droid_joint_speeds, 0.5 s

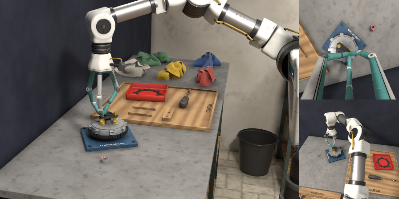R joints 126 3 -138 56 -39 75 173, 677 28 106, 0 1 -100, 77 64 0, 0, tips 0 -5 197, 6 2 198, -5 4 198. Torso joints 258. Base. Camera 274 1241 609, 18 -92 -34, -98 -20 2

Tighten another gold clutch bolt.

[-0.15, 0.11, 0.41, -0.05, -0.40, 0.18, -1.52, 0.91, 0.000, -0.026, 0.007, 0.031, 0.019, 0.011, -0.028, 0.017, 0.010, -0.002, 0.000, 0.000, 0.000]
